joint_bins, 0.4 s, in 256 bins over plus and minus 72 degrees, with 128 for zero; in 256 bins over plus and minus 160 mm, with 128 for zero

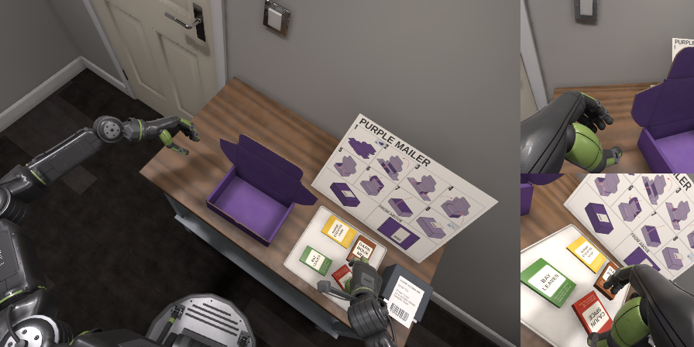R joints 42 86 -48 130 52 -66 58, 411 -355 930, 0 -2 -100, 99 -14 0, 68, tips 15 5 124, 24 89 125, 6 88 125, -10 40 67, -21 39 59. L joints 80 58 -83 81 127 -38 2, 594 215 1009, -3 -70 -71, -97 19 -15, 34, tips 15 -22 124, 21 -72 125, 4 -71 125, -12 -72 121, -27 -74 110. Torso joints 403. Base. Camera 219 -92 1810, 41 9 -91, 35 -93 7

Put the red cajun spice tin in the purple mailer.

127 114 127 127 111 96 164 182 128 128 128 128 128 128 128 128 128 128 128 128 128 128 128 128 128 128 128 128 128 128 91 128 128 128 128 128 128 128 128 128 128 128 128 128 128 128 128 128 128 128
